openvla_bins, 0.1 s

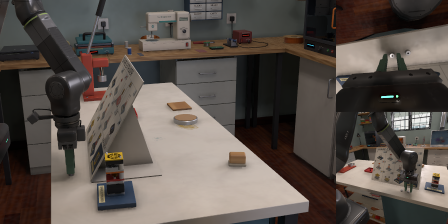R -266 150 1212, 1 95 30, -16 -29 94, 25. Base. Camera 519, -2 -96 -29

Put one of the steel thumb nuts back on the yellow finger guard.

128 130 129 128 128 128 59 128 128 128
